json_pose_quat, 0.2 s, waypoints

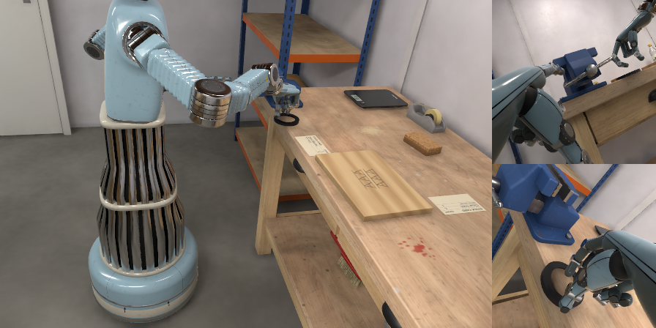R 507 -136 926, 2 2 -100, 75 66 3, 38, tips 16 62 127, 26 116 127, 7 116 127, -10 64 68, -21 61 62. L 316 178 842, 48 -48 -73, -74 24 -64, 92, tips 16 -23 126, 29 -200 92, 6 -63 69, -9 -58 62, -21 -57 57. Camera 57 -1356 1507, 23 82 -53, 97 -22 7
{"right": {"position": [0.507, -0.136, 0.926], "rotation": [0.008, 0.409, 0.912, 0.012], "gripper": 0.038, "thumb": [0.016, 0.062, 0.127], "index": [0.026, 0.116, 0.127], "middle": [0.007, 0.116, 0.127], "ring": [-0.010, 0.064, 0.068], "little": [-0.021, 0.061, 0.062]}, "left": {"position": [0.316, 0.178, 0.842], "rotation": [0.077, -0.505, 0.782, -0.357], "gripper": 0.092, "thumb": [0.016, -0.023, 0.126], "index": [0.029, -0.200, 0.092], "middle": [0.006, -0.063, 0.069], "ring": [-0.009, -0.058, 0.062], "little": [-0.021, -0.057, 0.057]}}

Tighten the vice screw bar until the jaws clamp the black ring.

{"right": {"position": [0.507, -0.137, 0.931], "rotation": [0.007, 0.409, 0.912, 0.012], "gripper": 0.039, "thumb": [0.017, 0.062, 0.127], "middle": [0.007, 0.117, 0.127], "ring": [-0.010, 0.064, 0.071], "little": [-0.020, 0.060, 0.063]}, "left": {"gripper": 0.093, "index": [0.030, -0.201, 0.092], "ring": [-0.009, -0.058, 0.064], "little": [-0.019, -0.058, 0.056]}}
